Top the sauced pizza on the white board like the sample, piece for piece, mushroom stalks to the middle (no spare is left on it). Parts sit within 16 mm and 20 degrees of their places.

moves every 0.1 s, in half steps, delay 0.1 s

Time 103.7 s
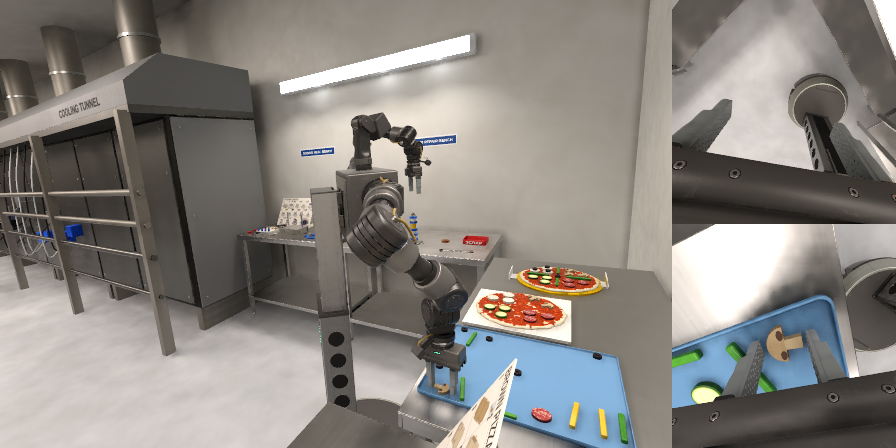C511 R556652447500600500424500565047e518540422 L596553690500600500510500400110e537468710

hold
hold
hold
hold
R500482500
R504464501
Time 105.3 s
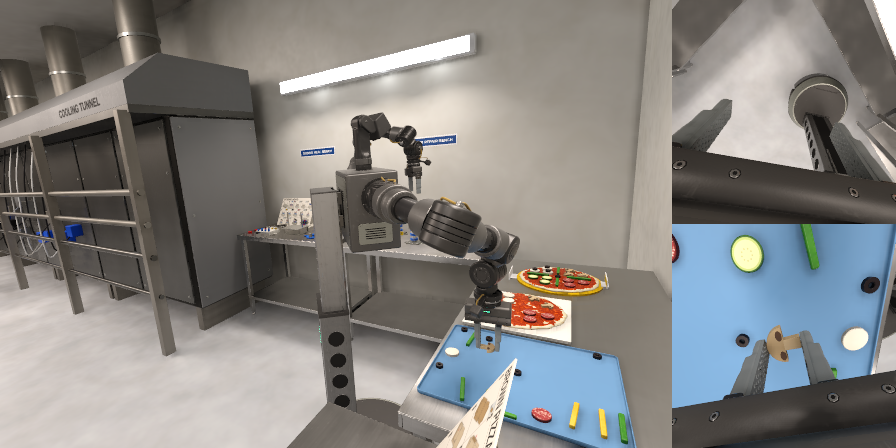C511 R595634463500600500411500545036e555539421 L596553690500600500510500400110e537468710

R597492565500480500500
R597492565499482498500
R591494572500482500500
R587496573500482500500
R587498579500480500500
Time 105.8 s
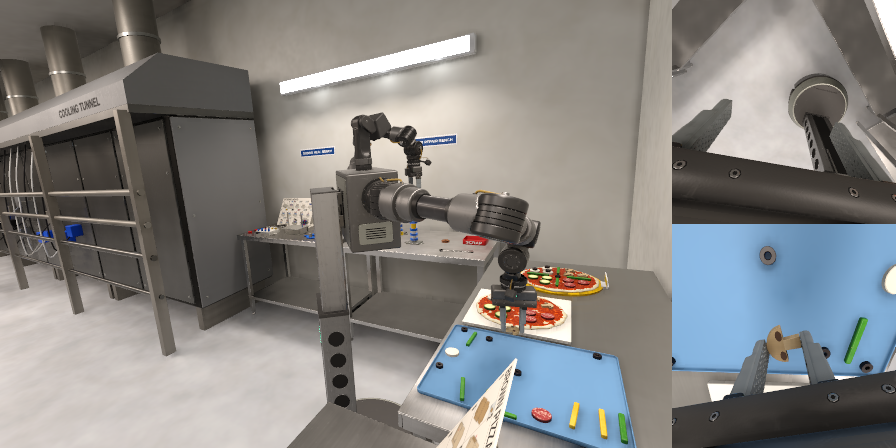C511 R619632480500600500404500529036e586539433 L597553690500600500510500400110e537468710

R585500580499480498500e590498574
R582500583501480497500e585494580
R579498587502480499500
R574500589500480500500
R571502592500482500500
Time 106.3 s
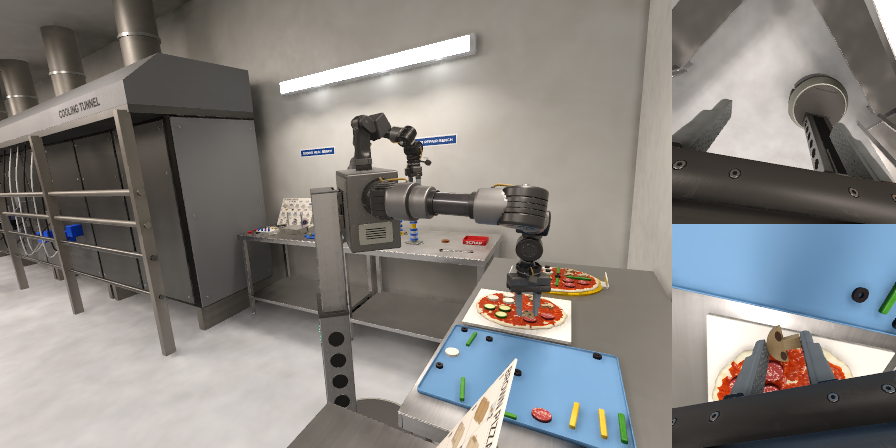C511 R641632501500600500401500512036e609538453 L597553690500600500510500400110e537469709

R567504595499482498500
R566504598499482498500
R562506599500480500500
R558508598500480500500
R550512595501480497500e535506604
